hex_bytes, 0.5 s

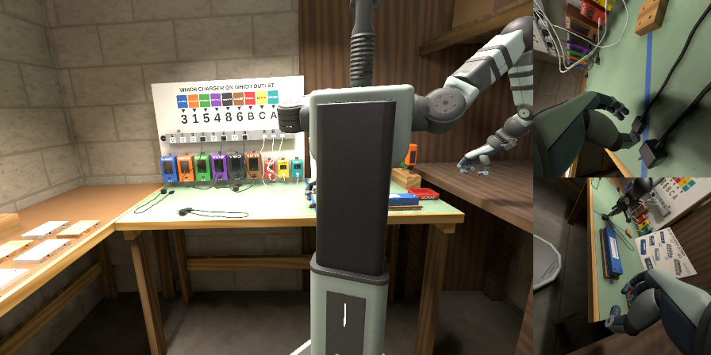R 733 274 944, 0 100 0, -68 0 74, 14, tips 14 21 90, 14 58 91, 5 37 62, -9 33 55. L 194 409 1140, -20 95 -25, 79 0 -61, 33, tips 13 -17 105, 20 -62 106, 5 -62 105, -8 -34 55. Base. Camera 447, -1 25 97, 100 5 0

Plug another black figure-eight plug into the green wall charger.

800800800800800800D2F8008008008008008008008008008008008008407F49278037F980C97F800800800800800800800800800800800800800800800
